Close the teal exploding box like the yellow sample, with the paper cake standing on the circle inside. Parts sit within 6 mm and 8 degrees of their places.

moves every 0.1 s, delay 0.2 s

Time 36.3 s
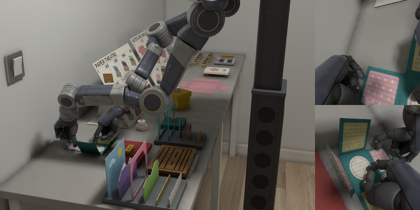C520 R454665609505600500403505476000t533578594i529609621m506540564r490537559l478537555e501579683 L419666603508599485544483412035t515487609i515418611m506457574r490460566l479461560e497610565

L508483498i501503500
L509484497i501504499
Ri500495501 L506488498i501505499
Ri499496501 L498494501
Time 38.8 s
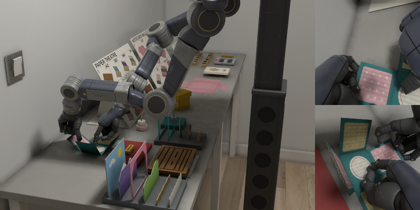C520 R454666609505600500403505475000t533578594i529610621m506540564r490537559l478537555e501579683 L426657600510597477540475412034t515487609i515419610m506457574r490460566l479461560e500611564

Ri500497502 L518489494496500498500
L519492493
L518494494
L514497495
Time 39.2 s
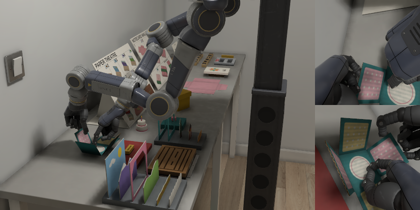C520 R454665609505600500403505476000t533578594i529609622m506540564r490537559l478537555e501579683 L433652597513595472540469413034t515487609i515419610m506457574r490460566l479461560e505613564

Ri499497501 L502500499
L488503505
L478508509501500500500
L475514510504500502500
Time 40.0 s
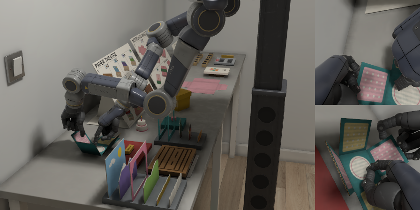C520 R454665608505600500403505475000t533578594i529609622m506540564r490537559l478537555e501579683 L423657601510597478540475412034t515487609i515420610m506457575r490460566l479461560e497609565

R501469501i500500499 L499467501
R502482501i501502499 L502481500
hold
Ri500502500
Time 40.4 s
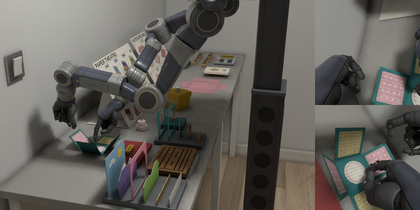C520 R454657609507600501403507476000t533578594i528607622m506540564r490537559l478537555e500575685 L420647602510597480541477411034t515487609i515420610m506457575r490460566l479461560e493607564

R501500500i500501500
hold
hold
R501500501
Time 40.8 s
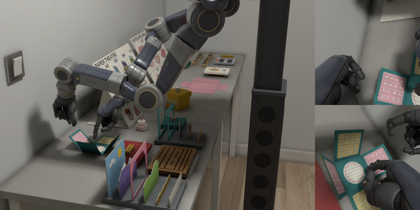C520 R455657609507600502403507476000t533578594i529610622m506540564r490537559l478537555e500575685 L420646602510597480541477411034t515487609i515420610m506457575r490460566l479461560e493607564

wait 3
Lt515492504i500493502m500500505r500500501
Lt540473501i502471505m498489531r500500517l500501504
Lt551452489i504454498m497446550r496473548l497492529
Lt538437472i510451485m498403528r493422546l487458543
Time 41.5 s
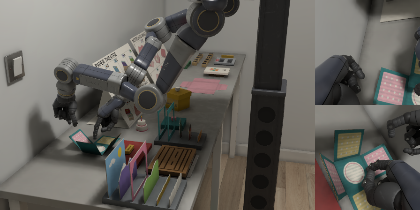C520 R454657609507600502403507476000t533578594i529610622m506540564r490537559l478537555e500575685 L420646602510597479541477411031t533478613i515409614m506456585r490461571l479461561e493607564

Lt507437464i508470485m500404493r493403514l478424523
Lt487455473i507485488r497426483l482431498
Lt487479487i503496497m501489492r500476488l493466488
Lt492496501i502503503m500507506r500497497l499491493
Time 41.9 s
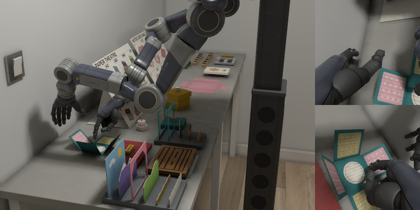C520 R454657609507600502403507476000t533578594i529610622m506540564r490537559l478537555e500575685 L420646602510597479541477411031t564400575i525359599m504349605r483362604l458387594e493607564

Lt495507511i502510509m500556521r501528515l501505503
Lt488514516i502521517m501598494r505577507l508542512
Lt479519515i502524517m501593453r507595467l518574490
Lt478515509i501517511m499549439r505565442l517566459
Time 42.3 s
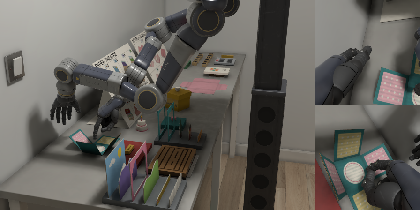C520 R454657609507600502403507476000t533578594i529610622m506540564r490537559l478537555e500575685 L420646602510597479541477411000t555406586i528370609m506411626r485398620l460398600e493607564

Lt485507503i501509505m500510462l515530455
Lt495504501i500506502l505504475
Lt499502499m500500496l501500494
Lt500503500i500502501r500499496l500500495
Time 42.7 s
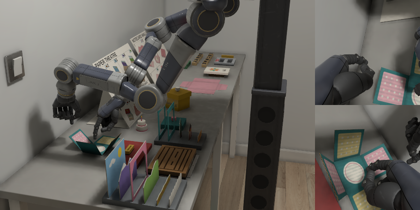C520 R454657609507600502403507476000t533578594i529610622m506540564r490537559l478537555e500575685 L420646602510597479541477411000t533419594i529388620m505460566r490463563l478463559e493607564

Rt500493508i498499500 Lr500500498l500500498
Rt497472524i493498501m500501503r500501501 Lt499501501r500500498l500500498
Rt491443531i490497502m500501505l501501501 Lr500500499l500499499
Rt487429521i491497502m501502508r500501505l501501503
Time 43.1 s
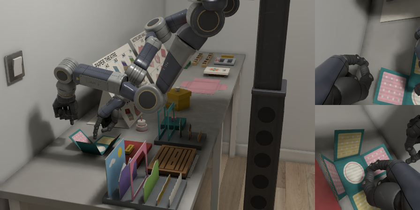C520 R454657609507600502403507476000t532562611i524609622m506540566r491538559l478537555e500575685 L420646602510597479541477411000t533422595i529390621m505460564r490463559l478463555e493607564

Rt486439506i493497501m501502507l501500502
Rt490463497m500502505l500501504
Rt495482496r500501501
Rt498493498m500501501r500501501
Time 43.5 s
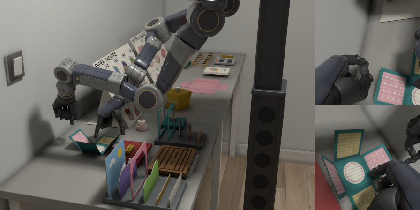C520 R454657609507600502403507476067t516492624i515605624m506543574r491539564l479538559e500575685 L420646602510597479541477411000t532422595i529390621m505460564r490462559l478462555e493607564

hold
Rr500501501
hold
R501499502500504500500t500508502i500485502r499501501 L502495500501501501500
R501499505500512499500t500512502i500482498e500501497 L503486499501503501500
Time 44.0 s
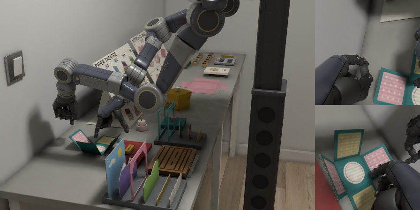C520 R454657609507600502403507477071t515488623i515605624m506543575r491540565l479539560e500575685 L420646602510597480540477411000t532422595i529390621m505460564r490462559l478462554e493607564

R502500506499517499500t500512501i500485495r500500501e500503495 L507484495502504501500
R501500506499518499500t500510498i500491489e501505494 L513488491503505501500
R501500506499518499500t500509493i500496492e501506493 L517495488503506501500
R501500507500518499500t500511487i500496493e501505493 L518498486503506501500
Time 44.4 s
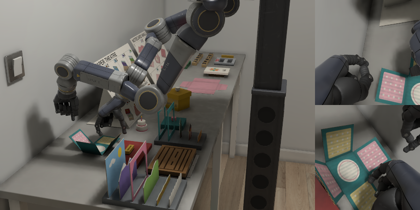C520 R455657611509600499400509497047t515502624i515585619m506543575r490540566l478539560e500577684 L422641600507598482536481409000t532422595i529390621m505460564r490462559l478462554e495608563

R501501507500518499500t500511493i500497500m500500499e501505492 L518499486503506500500
R501500506499518499500t501515499i502486495m500500497r500500498l500500498e501504492 L518499486503506500500
R501500506499518499500t500499497i500499497m499500500r499500500l501500500e501504492 L518500487503506501500
R501500507500518498500t500501497i500499500m500500501e500503492 L518500487503505501500
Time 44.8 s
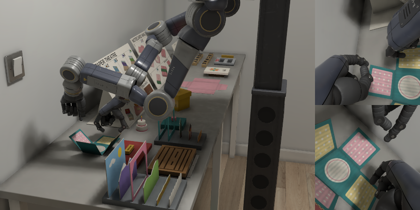C520 R454657614510599495404510525029t516516616i516577613m506544573r490540566l478539559e501579681 L430641594504599486527486405000t532422595i529390621m505460564r490462559l478462554e502611560

R501501507500518498500t499494496i499507500r500500501l500500501 L517501487503505501500
R501500507499518499500t499497496 L516504487503506501500
R501500507499518499500 L514509489503505500500
R501500507500518499500t500499498 L512514492502503500500
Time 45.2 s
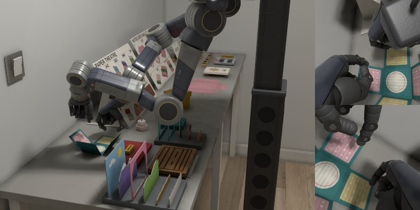C520 R454658617510599491416513553033t515514610i516580611m506543574r490540566l478539560e501581677 L437643588501600492518492402000t532422595i529390621m505460564r490462559l478462554e509614559

R501500507500518499500 L508517495501502500500
R501500506499518499500e499500491 L504519498
R501501507499518498500 L502519500
R501500507499518498500 L502519501
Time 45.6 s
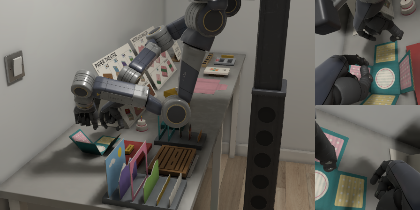C520 R454658619509599488432515571034t515513609i515580610m506543574r490540566l478539560e501582674 L440649586501600493516493402000t532422595i529390621m505460564r490462559l478462554e513616559

R501500507500518499500 L501519501
R501500506500518499500 L501518501
R501508504499514499500 L501519501
R501521502 L501520500
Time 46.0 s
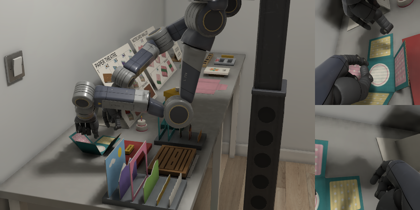C520 R454659622507599484457517589034t515513609i515580610m506543574r490540566l478539560e502583670 L440659586501600493516493402000t532422595i529390621m505460564r490462559l478462554e515617560

R501525499500501500500 L501517500
R500518497 L501511501
R499510497 L501506501
R499504496
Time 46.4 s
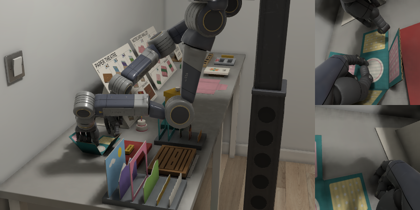C520 R454667621507598484460517590034t515513609i515580610m506543574r490540566l478539560e504586665 L440665586501600494516494402000t532422595i529390621m505460564r490462559l478462554e516617561

R499503495 Li499501500
R499502495
R499501496i500501502
R500499497
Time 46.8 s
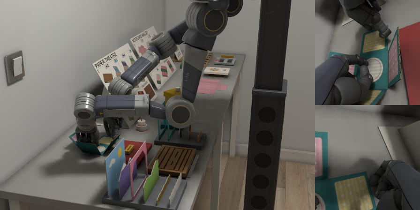C520 R453668620507599485460517590034t515513609i515580609m506543574r490540566l478539560e504586662 L440665586501600495516495401000t532422595i529390621m505460564r490462559l478462554e516617560

R500496497
R499491497i500500502e496494502
R499486497e494492502
R499483495i500497500
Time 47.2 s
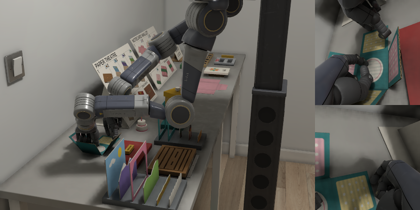C520 R453666619507599485460517590035t515513609i515583611m506543574r490540566l478539560e503585662 L440665586501600495516495401000t532422595i529390621m505460564r490462559l478462554e516617560

R498481493i501496499
R497482491i501495499 Li500501501
R499486494i501495499
R502492504i500499499 Li500503502
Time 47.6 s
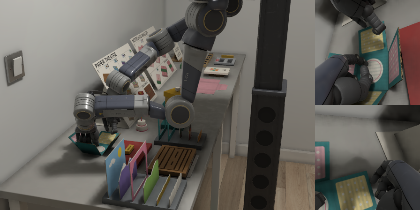C520 R452659616507598484460517590034t515513609i515580611m506543574r490540566l478539560e501582662 L440666586501600495516495401000t532422595i529388621m505460564r490462559l478462554e516617560

R505502511i500501499
R506513515
R506520512i500501500 Li500502501
R506523505
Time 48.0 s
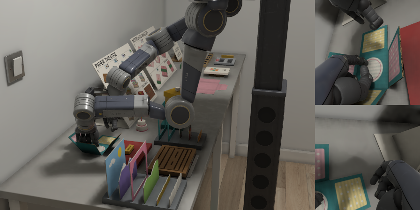C520 R453660619507598484459517590034t515513609i515580610m506543574r490540566l478539560e502583666 L440665586501600495516495401000t532422595i529388621m505460564r490462559l478462554e516617560

R505519501 Li500502500
hold
hold
Li499506502
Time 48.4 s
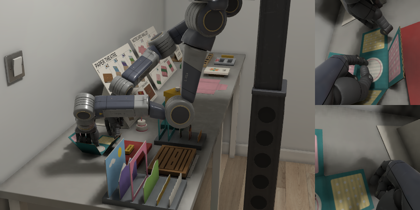C520 R455667621507598484459517590034t515513609i515580610m506543574r490540566l478539560e504586665 L440666586501600495516495401000t532422595i529388620m505460564r490462559l478462554e516617561

hold
Li499507502
hold
R500499500 Li499507503
hold
R500500501
Li500507503
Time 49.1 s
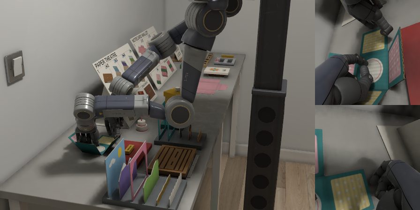C520 R455667621507598484459517590034t515513609i515580610m506543574r490540566l478539560e504586665 L440665586501600495516495401000t532422595i529389621m505460564r490462559l478462554e516617561

Li500508502
R501499501
R500496502 L502503499
R498494503500499500500 L502504499
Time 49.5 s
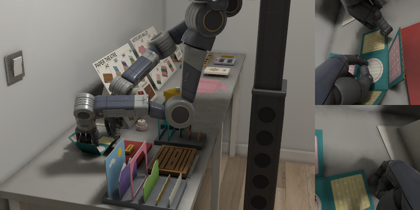C520 R454667621507598484459517590034t515513609i515580610m506543574r490540566l478539560e504586665 L440665586501600495516495401000t532422595i529390621m505460564r490462559l478462554e516617561

Li499508503
R500499500 Li499509503
R500505499e499498495
R500509498
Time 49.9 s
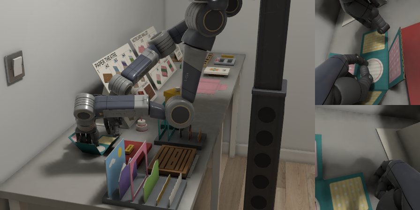C520 R454666621507598484459517589034t515513609i515580610m506543574r490540566l478539560e504586666 L440666586501600496516495401000t532422595i529389621m505460564r490462559l478462554e516617561

R499506496
R500503495 Li499509503
R500502494
R500502495i500501502 Li500509504
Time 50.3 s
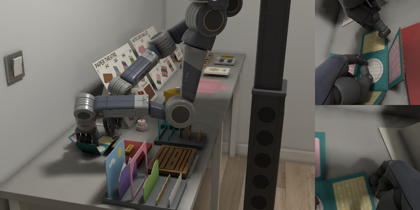C520 R453668620507599485459517590034t515513609i515580609m506543574r490540566l478539560e503585663 L440665586501600496516496401000t532422595i529390621m505460564r490462559l478462554e516617561

R500501496
R500499497
R500494497
R500489496i500499501
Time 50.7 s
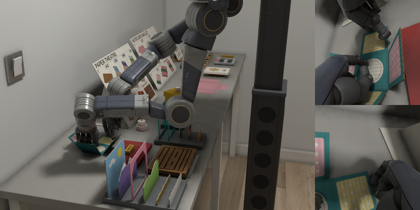C520 R453667619507599485459517590034t515513609i515581610m506543574r490540566l478539560e503585661 L440665586501600496516496401000t532422595i529390622m505460564r490462559l478462554e516617561

R499485495
R498483493 Li499509502
R498482492i501496499 Li499509502
R498484492 Li499507502
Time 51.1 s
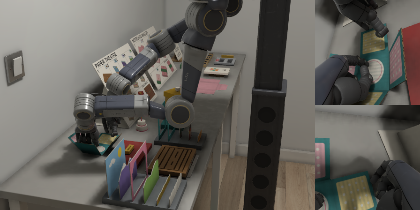C520 R452661617507598484459517589035t515513609i515583612m506543574r490540566l478539560e502583662 L440665586501600496516496401000t532422595i529393623m505460564r490462559l478462554e516617560

R500490500i501496499 Li499504501
R504497508
R506508513e501503513 Li499503501
R506517514i500501500
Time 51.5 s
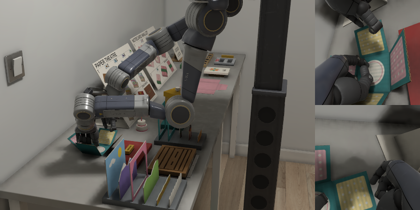C520 R452658617507598484458517589033t515513609i516579610m506543574r490540566l478539560e501582664 L440665586501600496516496401000t532422595i529392622m505460564r490462559l478462554e516617560

R505522509 Li500503501
R505522503 Li500503501
R503514501 Li500502501
R502505501
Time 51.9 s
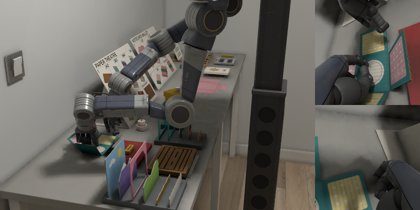C520 R454666620507598484458518589033t515513609i516580610m506543574r490540566l478539560e503585665 L440665586501600496516496401000t532422595i528392622m505460564r490462559l478462554e516617560

Li500502501
Ri499501500 Li500502500
hold
hold
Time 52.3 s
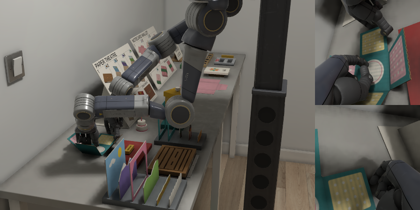C520 R454667621507598484458517589033t515513609i515580610m506543574r490540566l478539560e504586665 L440665586501600496516496401000t532422595i529391622m505460564r490462559l478462554e516617560

hold
Li500503501
Ri499502501
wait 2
R499501499500499500500
R497501497500497500500
R495501490
R495500485 Li500502502
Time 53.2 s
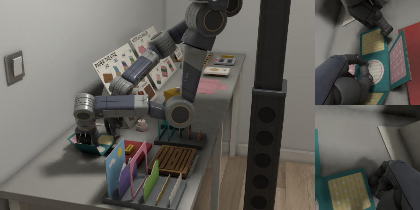C520 R454667620507599485457517589034t515513609i515580610m506543574r490540566l478539560e504585664 L440665586501600496516496401000t532422595i529391621m505460564r490462559l478462554e516617560

R497495487
R499489493498499499500 Li500501501
R498482495497500499500i500499500 Li500500501
R497479493495500498500 Li500499500
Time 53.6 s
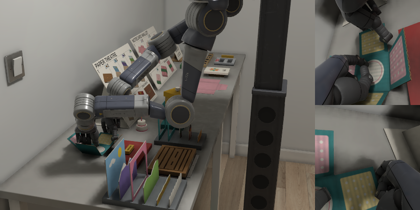C520 R452665615508598484456518588035t515513609i515582611m506543574r490540566l478539560e503584659 L440665586501600496516496401000t532422595i529391622m505460564r490462559l478462554e516617560

R496480490494500497500i500498499 Li500501500
R495481487494500497500e494489497
R495484485495500498500e495489492 Li500500499
R494487484496500498500e498491488 Li500500499
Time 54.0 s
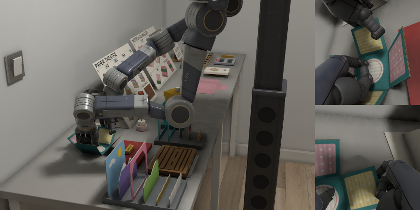C520 R451658611512597477457525587034t515513609i515581611m506543574r490540566l478539560e501580660 L440665586501600496516496401000t532422595i529391623m505460564r490462559l478462554e516617560

R495490482e499491481 Li500500498
R495492481499500500500
R496496485i500499500 Li500500498
R498499492 Li500502499
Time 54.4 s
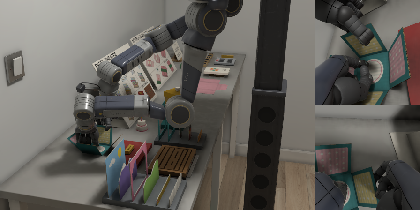C520 R448652603514595473458530585034t515513609i515580610m506543574r490540566l478539560e500576652 L440665586501600496516496401000t532422595i529389622m505460564r490462559l478462554e516617560

R502501507 Li500502499
R507504520i500501500 Li500506501
R510511526502500501500i500501500 Li500505502
R511515526505500502500
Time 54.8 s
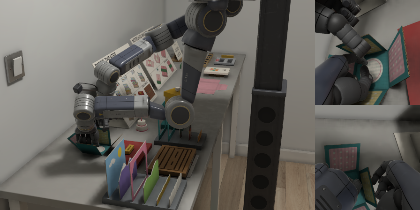C520 R448653604514595473458531585034t515513609i515580610m506543574r490540566l478539560e500577655 L440666586501600495516495401000t532422595i529387618m505460564r490462559l478462554e516617561

R511510527506500503500 Li500504503
R510503527504500502500e501505527 L502503501
R504499525502500501500 L499503508i500505503
R498499521 L496503515
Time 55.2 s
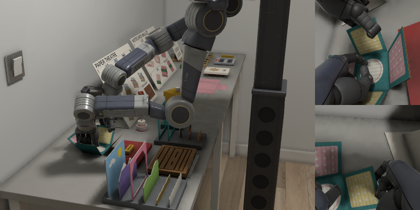C520 R452657614510597479457524587034t515513609i515581610m506543574r490540566l478539560e501581666 L440666586501600495516495401000t532422595i529388619m505460564r490462559l478462554e516617561

R494500519 L495504519
R493500518 L495504518i499504502
R493500518 L495504518
R494497516 L495501517i498505502
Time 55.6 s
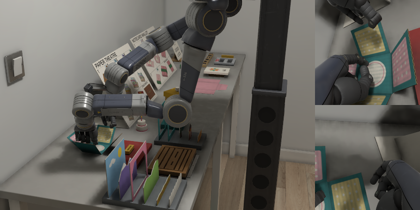C520 R450657623510597480457523587034t515513609i515581610m506543574r490540566l478539560e501582672 L437666592501600495516495401000t532422595i530389621m505460564r490462559l478462554e513616561

R497487511 L498484511
R500476504 L500466504
R501471501e494487507 L501454501i500499500
R502472500 L502456500i501497499
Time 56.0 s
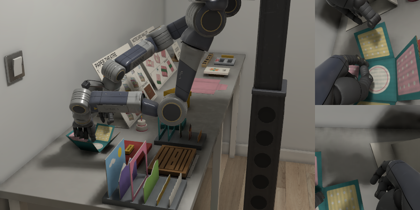C520 R448653629510597480457523587034t515513609i515581610m506544574r490540566l478539560e501580677 L435661598501600494516494401000t532422595i528394623m505460564r490462559l478462554e510615562

R502483500 L501472500i501497499
hold
hold
L501500500
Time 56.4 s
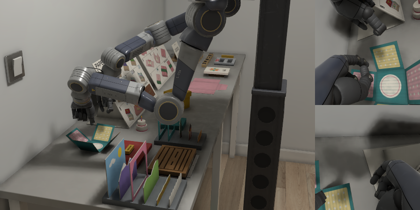C520 R448644629510597480456522587034t515513609i515581610m506543574r490540566l478539560e499577679 L435646597501600493516493402000t532422595i529391622m505460564r490462559l478462554e508614561

hold
hold
R502499500
R502499500 L502499500
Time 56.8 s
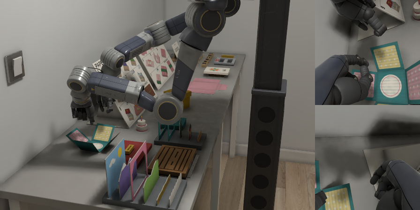C520 R448644629510597480457523587034t515513609i515581610m506543574r490540566l478539560e499577679 L435647597501600493516493402000t532422595i529391622m505460564r490462559l478462554e508614561

hold
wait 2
Lt500502502m500500501
Lt499516516i498500501m500501512
Lt494543529i497502502m500490540r500500502l501500501
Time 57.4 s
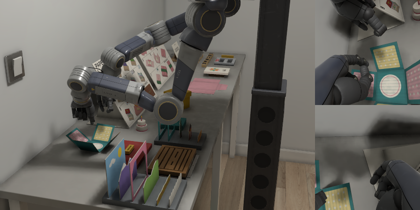C520 R448644628510597480457523587034t515513609i515581610m506544574r490540566l478539560e499577679 L435646597501600493516493402000t533423596i529391622m505460565r490462559l478462554e508614561

Lt489569527i496504502m501458556r500499503l501500502
Lt486571513i497504502m501436545r500498506
Lt488550500i498502501m501445520l500499504
Lm501472502
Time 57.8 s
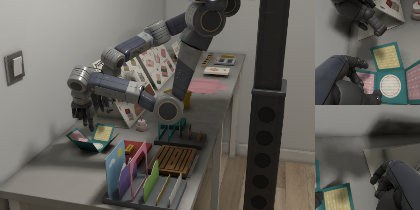C520 R448644628510597480457523587034t515513609i515581610m506544574r490540566l478539560e499577679 L435647597501600493516493402064t523487627i525393624m505424623r490462562l479462556e508614561

Lt497509497m500490499
Lr500499501
Rt500500501i500501502m500500501 Lm500498500
Rt501496507i501506509m499501512 Ll501500500
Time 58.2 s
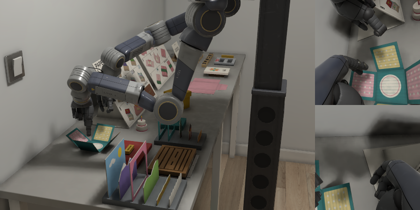C520 R448644628510597480457523587034t515513609i515581610m506543574r490540566l478539560e499577679 L435646597501600493516493402096t516512623i524394624m506394625r490460565l478461559e508614561

Rt502488513i503516514m498509532
Rt501480512i504521510m499538546
Rt498480506i507516504m501559536
Rt501487501i506507500m502545516
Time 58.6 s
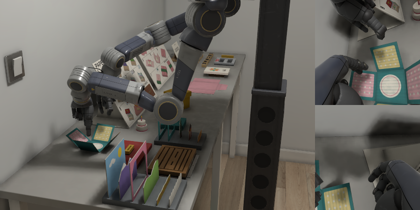C520 R448644628510597480457523587072t516497623i519602624m504566618r490540566l478539560e499577679 L435646597501600493516493402096t515512623i524394624m506394625r490460566l479461559e508614561

Rt499495499i504502500m502527502
Rm500511500
Rm500506500
hold
